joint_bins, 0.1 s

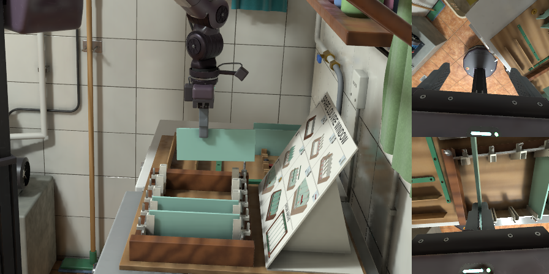R joints 57 117 -90 125 -56 -6 142, 219 -480 191, 2 -2 -100, -70 -71 0, 4. L joints 135 12 -115 88 -78 44 161, 482 36 479, 0 0 -100, 0 -100 0, 110. Torso joints 915. Base. Camera -783 -1547 669, 65 69 -32, 73 -68 4

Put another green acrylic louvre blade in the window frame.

125 142 119 127 139 133 113 0 128 128 128 128 128 128 128 255 128 128 128 128
